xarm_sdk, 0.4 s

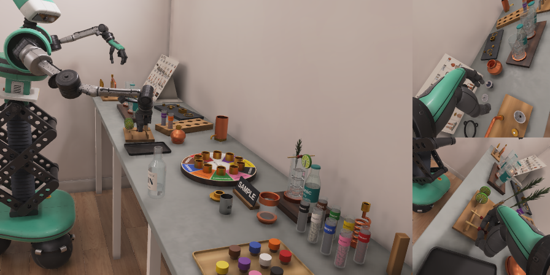R 505 -478 43, 0 0 -100, 8 100 0, 0, tips 18 35 106, 19 55 108, 6 44 68, -10 41 60, -21 41 54. L 520 359 243, 0 -1 -100, -82 57 -1, 52, tips 15 -13 124, 24 -80 125, 6 -80 125, -10 -40 66, -21 -39 59. Base. Camera 178 -2134 568, 35 89 -30, 94 -34 7
right.set_servo_cartesian([504.6, -477.7, 43.0, 179.8, 0.1, 175.5])
right.set_gripper_position(0)
right.move_thumb(17.6, 35.3, 105.9)
right.move_index(18.7, 54.8, 107.9)
right.move_middle(6.4, 43.7, 67.7)
right.move_ring(-9.5, 41.1, 60.3)
right.move_little(-21.3, 40.5, 54.3)
left.set_servo_cartesian([520.1, 359.0, 243.1, -179.5, -0.7, -125.1])
left.set_gripper_position(458)
left.move_thumb(14.6, -13.3, 124.2)
left.move_index(23.8, -80.0, 125.2)
left.move_middle(6.5, -80.0, 125.3)
left.move_ring(-9.8, -40.1, 65.6)
left.move_little(-21.2, -39.0, 59.4)
base.move(0.0, 0.0, 0.0)

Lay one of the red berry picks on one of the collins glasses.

right.set_servo_cartesian([471.5, -425.5, 90.3, 179.9, 0.2, 176.4])
right.set_gripper_position(4)
right.move_thumb(17.9, 37.5, 104.9)
right.move_index(19.7, 52.5, 106.9)
right.move_middle(6.3, 43.7, 67.5)
right.move_ring(-9.7, 40.6, 61.1)
right.move_little(-20.9, 40.5, 54.2)
left.set_servo_cartesian([519.7, 359.1, 243.2, -179.5, -0.7, -125.1])
left.set_gripper_position(460)
left.move_thumb(14.7, -13.0, 124.2)
left.move_index(23.7, -80.2, 125.2)
left.move_middle(6.5, -80.1, 125.2)
left.move_ring(-9.9, -40.2, 65.8)
left.move_little(-21.0, -39.6, 58.6)
